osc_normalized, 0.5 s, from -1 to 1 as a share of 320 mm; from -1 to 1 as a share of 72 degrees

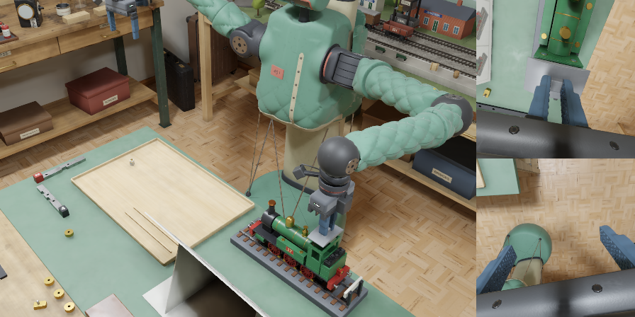R 558 -448 330, 0 0 -100, 0 -100 0, 110. L 868 573 206, 0 0 -100, -99 13 0, 15. Base. Camera 1679 924 1047, -64 -49 -60, -61 79 1

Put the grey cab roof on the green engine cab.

[0.000, 0.000, 0.000, 0.000, 0.000, 0.000, -1.00, -0.003, 0.000, -0.015, 0.000, 0.000, 0.000, 0.99, 0.000, 0.000, 0.000]
